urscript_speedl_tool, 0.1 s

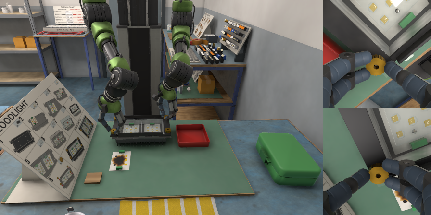R -193 501 689, 1 100 -1, 97 -2 -24, 15, tips 0 -17 144, 12 15 145, -12 16 146. L 27 500 800, 0 100 -2, -67 1 74, 15, tips 0 17 144, 12 -15 145, -12 -15 146. Base. Camera 1347, 1 50 87, 100 -1 0

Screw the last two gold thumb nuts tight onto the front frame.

speedl(in_tool([0.001, 0.005, 0.003, -0.01, 0.08, 2.17]), a=5) # right
rq_move(254) # right
set_thumb([0.000, 0.000, 0.000]) # right
set_index([0.000, 0.000, 0.000]) # right
set_middle([0.000, 0.000, 0.000]) # right
speedl(in_tool([-0.003, 0.001, 0.003, -0.01, 0.01, 2.17]), a=5) # left
rq_move(255) # left
set_thumb([0.000, 0.000, 0.000]) # left
set_index([0.000, 0.000, 0.000]) # left
set_middle([0.000, 0.000, 0.000]) # left
set_base([0.000, 0.000, 0.00])
